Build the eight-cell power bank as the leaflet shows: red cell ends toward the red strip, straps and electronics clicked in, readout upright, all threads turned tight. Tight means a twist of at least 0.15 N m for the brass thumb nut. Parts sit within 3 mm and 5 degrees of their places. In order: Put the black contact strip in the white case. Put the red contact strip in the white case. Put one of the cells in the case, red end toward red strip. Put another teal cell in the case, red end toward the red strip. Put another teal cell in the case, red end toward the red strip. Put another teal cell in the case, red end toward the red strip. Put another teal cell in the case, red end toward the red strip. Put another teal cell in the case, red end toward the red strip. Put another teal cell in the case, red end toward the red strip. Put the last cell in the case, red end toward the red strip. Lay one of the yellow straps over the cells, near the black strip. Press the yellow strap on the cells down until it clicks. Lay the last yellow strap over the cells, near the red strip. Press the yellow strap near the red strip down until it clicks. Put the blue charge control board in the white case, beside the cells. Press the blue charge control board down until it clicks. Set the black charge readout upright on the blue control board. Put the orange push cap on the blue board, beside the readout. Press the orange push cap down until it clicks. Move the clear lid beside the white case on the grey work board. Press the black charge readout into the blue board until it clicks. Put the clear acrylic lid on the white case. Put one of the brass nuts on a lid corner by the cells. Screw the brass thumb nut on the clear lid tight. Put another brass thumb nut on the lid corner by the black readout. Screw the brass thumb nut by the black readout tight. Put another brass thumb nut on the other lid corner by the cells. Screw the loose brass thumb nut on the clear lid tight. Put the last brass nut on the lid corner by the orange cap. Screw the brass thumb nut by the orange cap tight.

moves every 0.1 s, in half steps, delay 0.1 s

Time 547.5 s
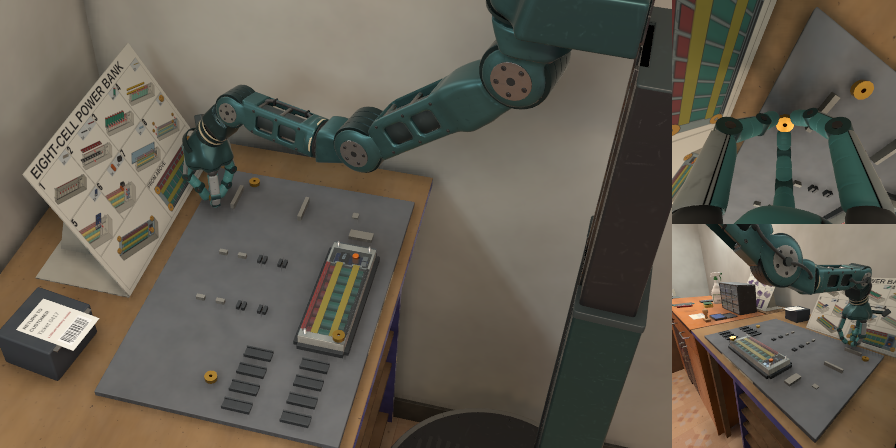C543 R437806596500600500596500473016t500484652i515509652m486508652e511744559

R500450500
R500474500
hold
hold
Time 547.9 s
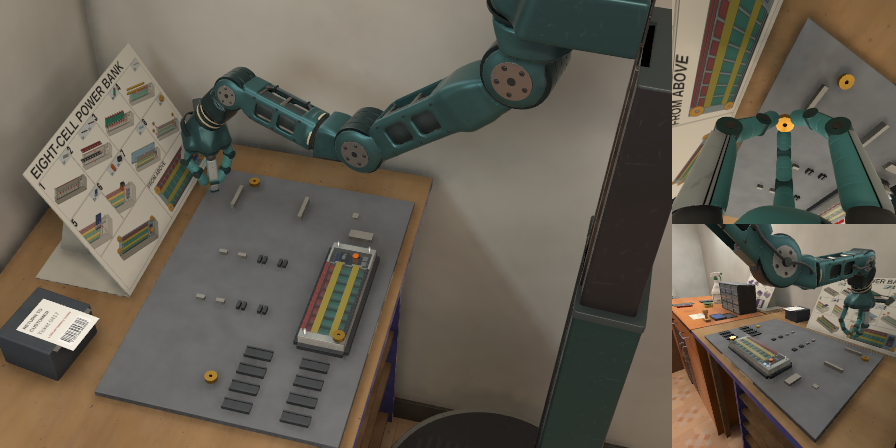C543 R437798596500600500596500473016t500484652i515509652m486508652e511744559

hold
R500496500
R500482500e500484500
R500464500e500466500
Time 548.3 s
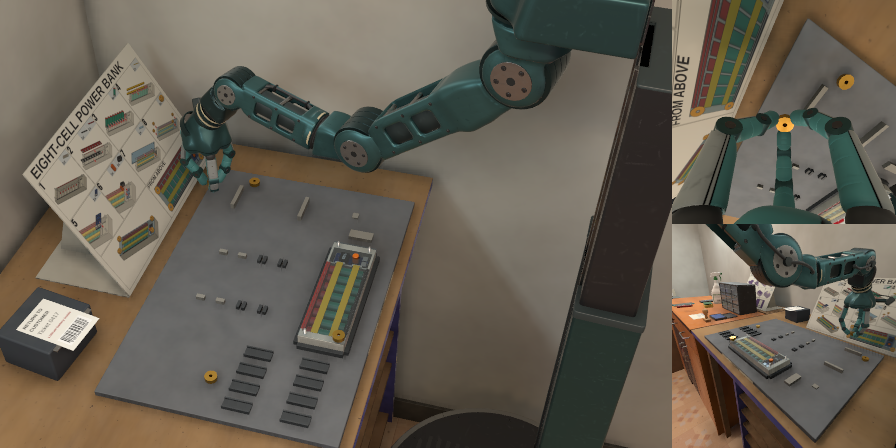C543 R437797597500600500596500473016t500484652i515509652m486508652e511744559

R500452500e500456500
R500448498e500456500
R500452498e500456500
R500460500e500456500
